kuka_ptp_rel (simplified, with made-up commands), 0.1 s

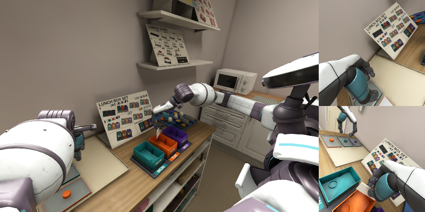R joints 107 40 -72 124 59 -82 54, 646 -4 170, -2 0 -100, 89 45 -2, 0, tips 21 49 153, 34 68 154, 9 67 154. L joints 136 72 -108 102 90 -50 7, 755 409 156, 0 0 -100, -92 39 0, 44, tips 22 -26 153, 34 -90 155, 9 -90 154. Torso joints 418. Base. Camera 178 552 628, 60 -69 -41, -73 -68 7

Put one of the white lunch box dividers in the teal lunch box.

R: PTP_REL {A1 0.29, A2 -3.88, A3 -1.01, A4 -0.63, A5 -2.20, A6 -4.37, A7 6.48}
L: PTP_REL {A1 -0.09, A2 -0.03, A3 -0.05, A4 0.03, A5 -0.08, A6 0.07, A7 0.08}
L: GRIP(44.1)
SET_torso({t1 0.9})
